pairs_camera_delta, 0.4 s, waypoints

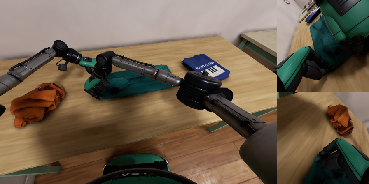R -204 20 534, 8 58 81, -98 21 -6, 0, tips 14 39 125, 26 49 125, 4 53 125, -13 47 122, -28 49 109. L -232 -91 612, 9 57 82, -97 22 -5, 3, tips 15 -33 125, 21 -50 126, 4 -51 126, -12 -47 122, -27 -49 109. Base. Camera 462, 1 -59 -81

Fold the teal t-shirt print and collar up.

R: position x=+0 y=+1 z=+3 thumb thumb_x=+8 thumb_y=+46 thumb_z=-28 index index_x=-8 index_y=-25 index_z=-14 middle middle_x=+1 middle_y=-13 middle_z=-7 ring ring_x=+0 ring_y=-1 ring_z=+0 little little_x=+0 little_y=+0 little_z=+0 | L: position x=-2 y=+2 z=+3 rotation rx=-0.2 ry=-0.1 rz=+0.0 grip=-3 thumb thumb_x=+6 thumb_y=-48 thumb_z=-27 index index_x=-3 index_y=+25 index_z=-14 middle middle_x=+2 middle_y=+12 middle_z=-9 ring ring_x=+0 ring_y=-1 ring_z=+0 little little_x=+0 little_y=+0 little_z=+0 | base forward=+0 left=+0 turn_left=+0.0
